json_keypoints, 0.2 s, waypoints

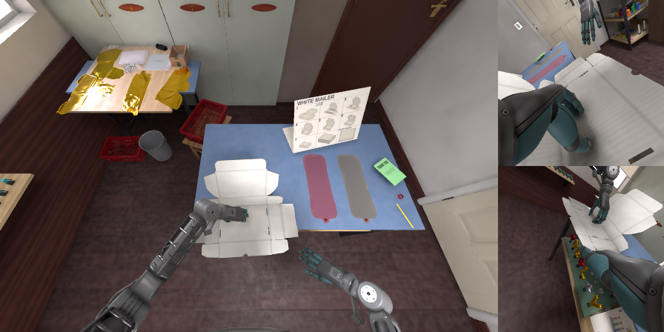R 130 -302 799, -3 -3 -100, 63 77 -4, 28, tips 55 104 74, 26 141 100, 5 153 102, -17 145 97. L 344 66 798, 0 5 -100, -6 100 5, 53, tips 15 -12 124, 22 -79 125, 4 -81 125, -13 -83 122. Base. Head 0 64. Camera 222 0 1638, 44 0 -90, 0 -100 0
{"right": {"points": [132.7, -299.0, 918.6, 114.3, -321.1, 799.6, 144.9, -283.7, 797.8], "thumb": [55.5, 103.6, 74.3], "index": [26.2, 140.9, 100.4], "middle": [4.7, 153.2, 101.8], "ring": [-17.5, 144.8, 97.0]}, "left": {"points": [343.7, 60.3, 918.3, 342.0, 102.4, 800.2, 346.1, 29.4, 796.7], "thumb": [15.1, -11.8, 124.4], "index": [22.0, -78.9, 124.9], "middle": [4.3, -81.0, 124.7], "ring": [-12.6, -83.2, 121.6]}, "base": [0.0, 0.0, 0.000], "head": [-0.001, 1.116]}

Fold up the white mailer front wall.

{"right": {"points": [132.9, -299.0, 918.0, 115.1, -321.0, 799.0, 144.9, -283.9, 797.1], "index": [26.4, 143.4, 96.9], "middle": [5.0, 153.0, 102.6], "ring": [-17.3, 145.3, 96.7]}, "left": {"points": [343.2, 62.0, 897.2, 341.7, 107.3, 779.8, 346.1, 31.5, 775.1], "thumb": [15.3, -11.5, 124.4], "index": [20.7, -81.8, 125.5], "middle": [4.1, -82.9, 125.2], "ring": [-12.7, -83.4, 121.6]}, "head": [-0.005, 1.116]}
